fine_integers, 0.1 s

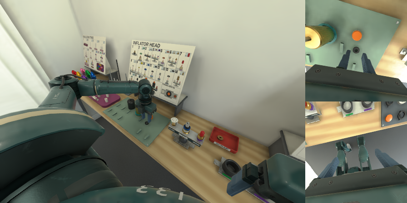R 243 -99 215, 0 0 -100, 0 -100 0, 110. L 406 336 42, 0 0 -100, 0 -100 0, 35. Base. Camera 98 53 479, 63 49 -60, 61 -79 0
24342,-9863,21540,-31414,13,-1,11000,40589,33632,4228,31391,-67,-21,3499,0,0,0

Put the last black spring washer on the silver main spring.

24341,-9867,21537,-31415,11,0,11000,40589,33631,3929,31401,-71,-17,3499,-14,-7,-1
